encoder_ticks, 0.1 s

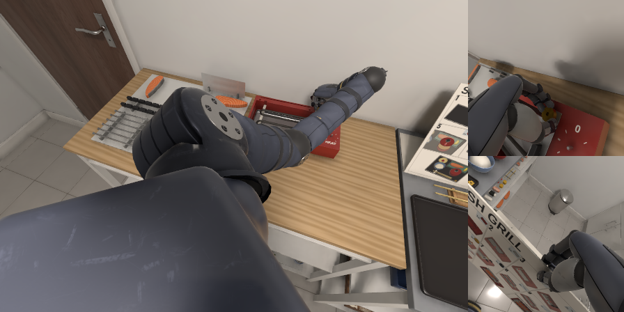R joints -4 124 7 125 93 -68 85, 418 -376 333, -16 14 -98, 73 -65 -21, 0, tips 14 39 125, 20 54 125, 4 50 127, -13 47 122, -27 50 109. L joints 42 16 15 59 -36 -98 77, 569 534 82, 0 0 -100, 27 -96 0, 17, tips 16 -32 124, 24 -62 125, 6 -64 125, -9 -40 63, -21 -39 57. Torso joints 796. Base. Head 73 56. Camera 73 67 645, 17 53 -83, 95 -30 0
2000,3460,2126,3474,3110,1272,3013,0,14,39,125,20,54,125,4,50,127,-13,47,122,-27,50,109,2529,2225,2223,2720,1636,938,2924,17,16,-32,124,24,-62,125,6,-64,125,-9,-40,63,-21,-39,57,796,0,0,2048,2873,2686

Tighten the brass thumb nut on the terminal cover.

2002,3461,2126,3474,3112,1270,3012,0,13,54,119,20,46,122,4,44,123,-12,45,121,-27,49,109,2421,2259,2204,2878,1772,1021,2693,2,18,-51,116,22,-52,121,6,-55,121,-9,-40,61,-20,-39,55,796,0,0,2048,2872,2685
